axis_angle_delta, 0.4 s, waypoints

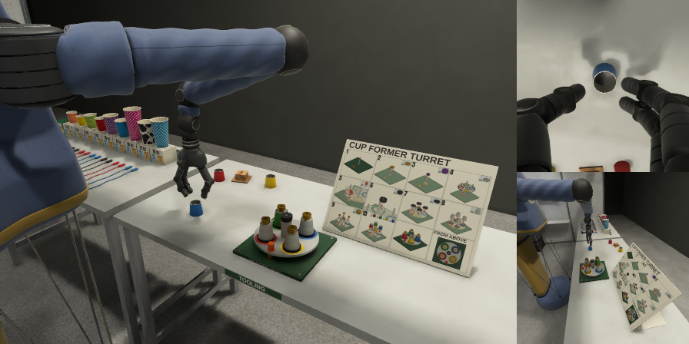R 622 -47 91, 0 0 -100, -16 99 0, 49, tips 0 -36 176, 15 35 178, -15 35 178. Base. Camera -247 -944 710, 75 53 -40, 57 -82 -2

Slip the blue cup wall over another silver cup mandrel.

position: -0.2 0.1 -4.7; rotation: 0.76 0.56 0.33 0.2; gripper: 4.9; thumb: 0.0 0.0 0.0; index: 0.0 0.0 0.0; middle: 0.0 0.0 0.0
base: 0.0 0.0 0.0
